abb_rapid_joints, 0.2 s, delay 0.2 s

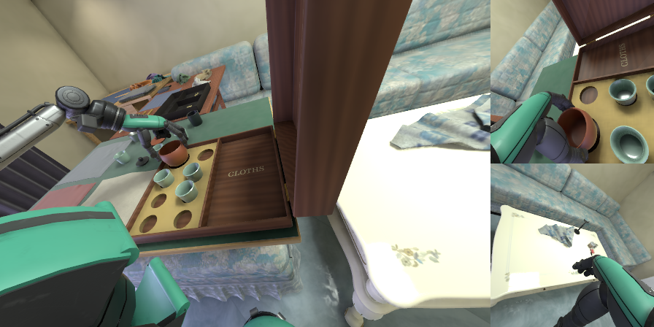R joints 112 65 -33 130 -90 115 -124, 438 -234 983, 0 0 -100, 100 0 0, 96, tips 15 -12 123, 21 106 124, 4 106 125, -13 107 122, -28 104 102. L joints 103 131 -71 112 122 -66 -37, 358 541 826, -1 1 -100, -96 29 1, 70, tips 15 -6 125, 24 -90 126, 6 -92 125, -10 -42 56, -22 -42 51. Torso joints 55. Base. Head 42 25. Camera 250 62 1064, 44 61 -66, 61 -74 -28
T_ROB_R: MoveAbsJ [111.7,65.5,-33.3,129.5,-89.9,114.8,-123.8], vmax, fine, tool0;
T_ROB_R: g_MoveTo 96.0;
T_ROB_R: Set_thumb [14.9,-12.0,123.1];
T_ROB_R: Set_index [21.1,105.6,124.2];
T_ROB_R: Set_middle [3.9,106.3,125.3];
T_ROB_R: Set_ring [-12.6,106.7,121.6];
T_ROB_R: Set_little [-28.1,104.4,102.2];
T_ROB_L: MoveAbsJ [102.5,131.1,-70.9,112.0,122.1,-66.4,-37.5], vmax, fine, tool0;
T_ROB_L: g_MoveTo 70.2;
T_ROB_L: Set_thumb [14.8,-6.0,124.7];
T_ROB_L: Set_index [23.6,-90.4,125.6];
T_ROB_L: Set_middle [6.3,-91.8,125.4];
T_ROB_L: Set_ring [-10.5,-42.3,56.1];
T_ROB_L: Set_little [-22.0,-41.6,51.0];
Set_torso [54.9];
Set_base [0.0,0.0,0.0];
Set_head [41.9,25.0];

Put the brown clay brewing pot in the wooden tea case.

T_ROB_R: MoveAbsJ [111.5,65.6,-33.3,129.6,-90.0,114.7,-123.8], vmax, fine, tool0;
T_ROB_L: MoveAbsJ [104.1,131.1,-73.9,112.8,120.6,-65.0,-37.8], vmax, fine, tool0;
T_ROB_L: g_MoveTo 55.4;
T_ROB_L: Set_thumb [16.8,-27.0,123.7];
T_ROB_L: Set_index [22.6,-79.6,125.9];
T_ROB_L: Set_middle [6.3,-81.0,124.6];
T_ROB_L: Set_ring [-10.7,-42.5,55.8];
T_ROB_L: Set_little [-21.6,-41.5,50.9];
